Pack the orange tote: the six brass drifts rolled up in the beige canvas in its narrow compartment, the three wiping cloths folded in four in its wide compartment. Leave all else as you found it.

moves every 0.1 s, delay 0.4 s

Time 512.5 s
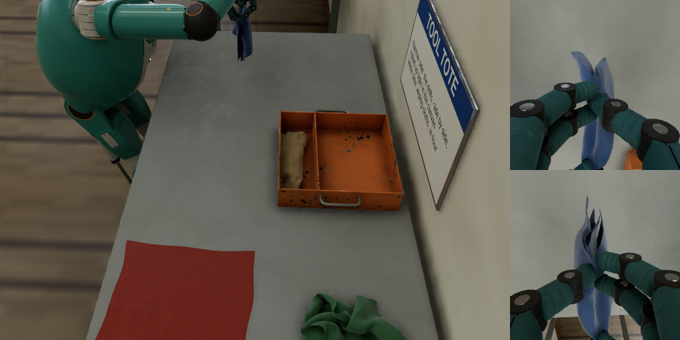C546 R489694611500600509400500503000t500493645i512509645m488506647e465659539 L490695637499600491600500497000t500504646i512494647m488496647e471655712

hold
hold
hold
hold
hold
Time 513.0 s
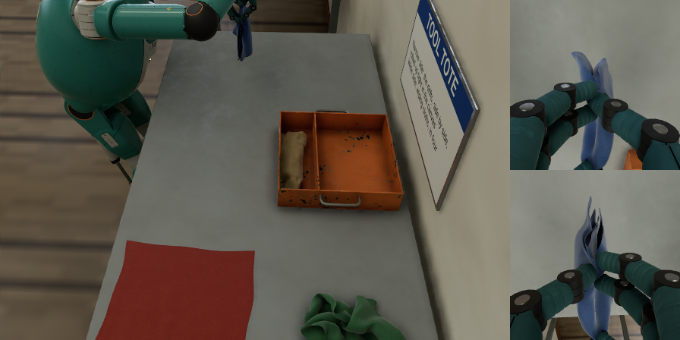C546 R489694611500600509400500504000t500493645i512509645m488506647e465659539 L490695637499600491600500497000t500504646i512494647m488496647e471655712

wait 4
B500499500
B501496500
B502493500
B502490500
B502487500
B503485500
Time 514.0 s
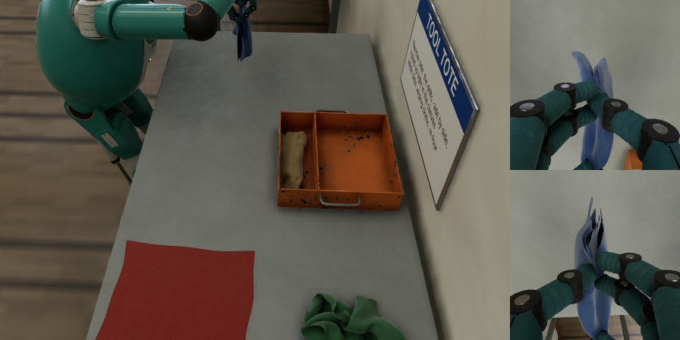C546 R489694611500600509400500504000t500493645i512509645m488506647e465659539 L490695637499600491600500497000t500504646i512494647m488496647e471655712

B504482500
B505479500
B505476500
B505474500
B506472500
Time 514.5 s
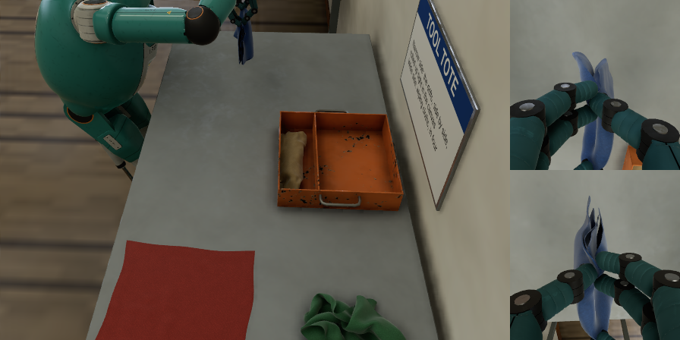C546 R489694605500600509400500504000t500493645i512509645m488506647e466659533 L490695632499600491600500497000t500504646i512494647m488496647e472655706

B507470501
B507468501
B507466500
B507464500
B508463500
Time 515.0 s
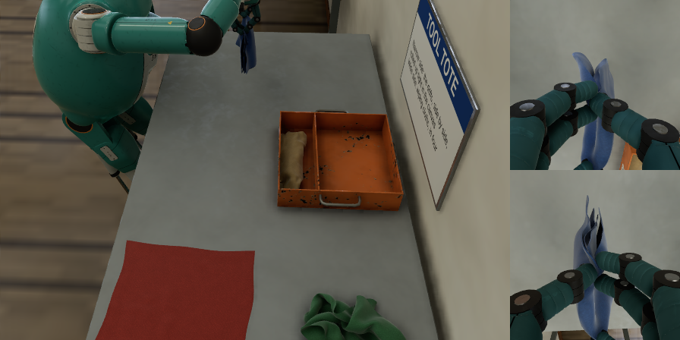C546 R492694592500600509400500504000t500493645i512509645m488506647e468659520 L493695618499600491600500497000t500504646i512494647m488496647e474655693

B508462500
B508461500
B508460500
B509460500
B509460501
